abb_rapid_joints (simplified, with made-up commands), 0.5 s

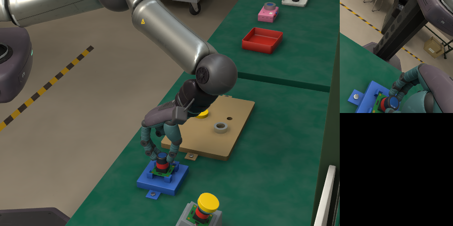R joints 8 79 -68 54 50 112 150, 479 -301 867, 0 -1 -100, -87 49 0, 18, tips 16 28 124, 23 62 125, 6 61 125, -10 43 56, -22 42 51. Torso joints 657. Camera 471 -1248 1577, 2 84 -54, 100 -5 -3
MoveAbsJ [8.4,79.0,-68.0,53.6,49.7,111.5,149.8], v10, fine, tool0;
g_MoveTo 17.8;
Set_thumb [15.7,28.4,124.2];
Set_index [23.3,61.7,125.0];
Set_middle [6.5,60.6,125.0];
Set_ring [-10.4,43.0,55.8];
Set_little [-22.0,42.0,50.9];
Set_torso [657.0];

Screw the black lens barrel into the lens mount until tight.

MoveAbsJ [9.7,79.0,-67.2,52.9,51.6,112.7,153.8], v20, fine, tool0;
g_MoveTo 2.7;
Set_thumb [15.3,39.2,121.2];
Set_index [23.0,57.4,123.6];
Set_middle [5.5,54.5,123.0];
Set_ring [-10.1,42.5,56.0];
Set_little [-21.4,41.4,51.1];
